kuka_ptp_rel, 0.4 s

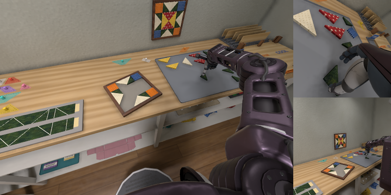R joints 90 55 -117 46 78 -45 55, 575 -554 45, 0 0 -100, 63 -78 0, 60, tips 12 3 104, 20 75 105, 6 76 105, -8 34 55, -18 33 50. Torso joints 621. Base. Head -17 52. Camera 124 -26 516, 59 -18 -78, -29 -96 0

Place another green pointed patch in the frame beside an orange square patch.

PTP_REL {A1 -0.96, A2 -0.59, A3 0.42, A4 -1.70, A5 0.86, A6 0.57, A7 -0.77}
GRIP(59.4)
